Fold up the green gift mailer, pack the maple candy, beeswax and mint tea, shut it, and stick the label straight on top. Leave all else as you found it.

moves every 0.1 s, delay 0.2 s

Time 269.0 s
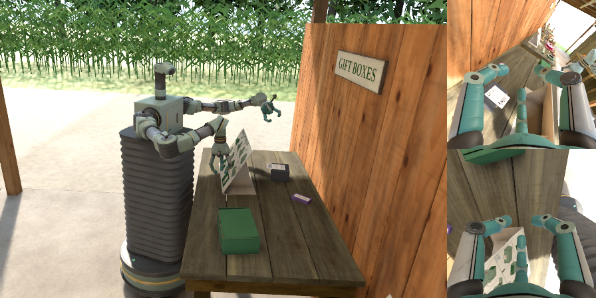C521 R506675624507600495418509556039t500472646i524514646m476514646e446632587 L584634745526521406453417469050t500533647i529483647m471483647e505645824

hold
hold
L501522498
L503546498
L506567498
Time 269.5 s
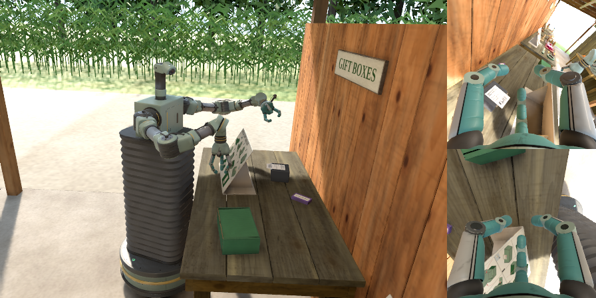C521 R506675624507600495418509556039t500472646i524514646m476514646e446632587 L584634746526521406453417469050t500533647i529483647m471483647e505645824

L506574498
L505574496
L501571493
L497566490
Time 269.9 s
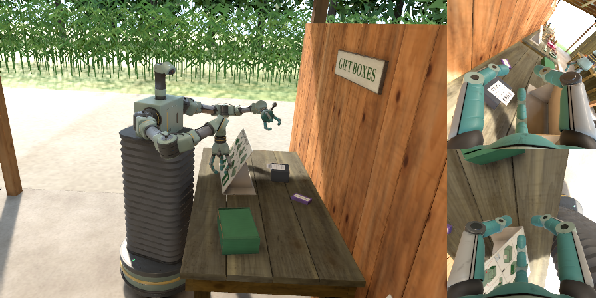C521 R506675624507600495418509556039t500472646i524514646m476514646e446632587 L586654745526521406453417469050t500533647i529483647m471483647e504655822

L492562486
L488557482
L486553479
L484547477
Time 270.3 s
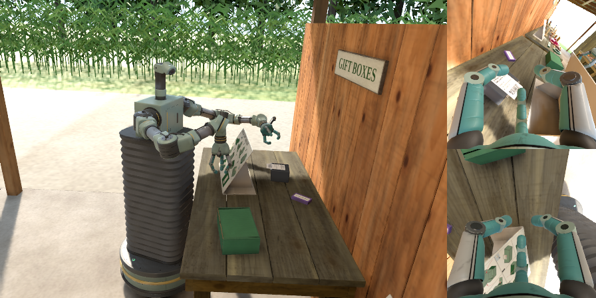C521 R506675624507600495418509556039t500472646i524514646m476514646e446632587 L586673743526521406453417469050t500533647i529483647m471483647e503663820

L484541475
L483536473
L483532473500501500500
L487522480
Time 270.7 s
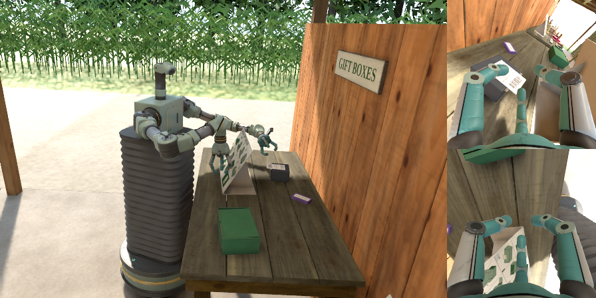C521 R506675624507600495418509556039t500472646i524514646m476514646e446632587 L582691735526521406453417469050t500533647i529483647m471483647e500674815

L492512488
hold
hold
hold
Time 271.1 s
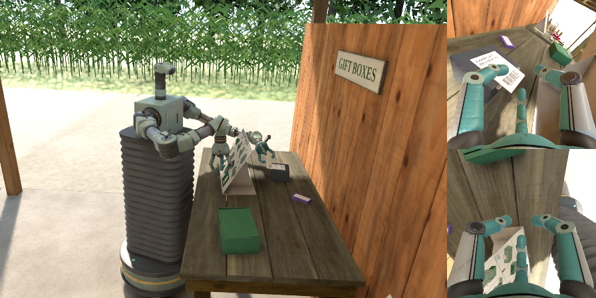C521 R506675624507600495418509556039t500472646i524514646m476514646e446632587 L578698729526521406453417469050t500533647i529483647m471483647e499678813

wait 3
L499498501
hold
hold
L499498501
hold
